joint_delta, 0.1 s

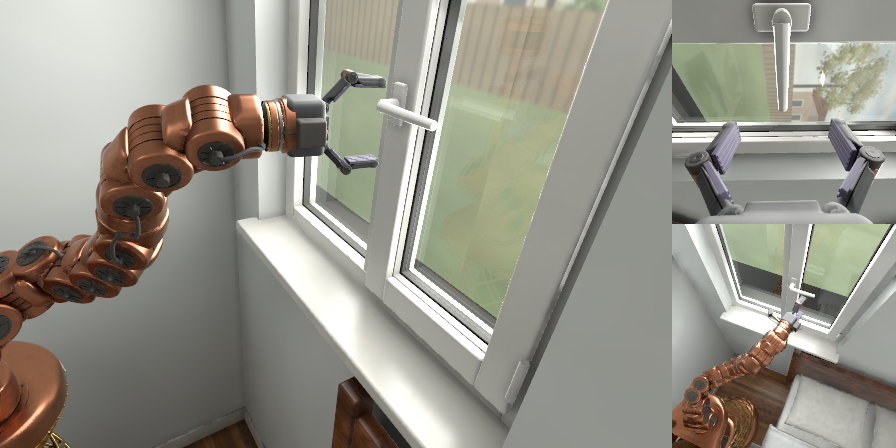R joints -15 21 28 -14 24 27 59, 701 -349 1569, 97 -23 1, 0 4 100, 96. Torso joints 631. Camera 339 -787 1716, 50 72 -48, 84 -53 7

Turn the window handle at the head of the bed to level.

R453492522496486508482500
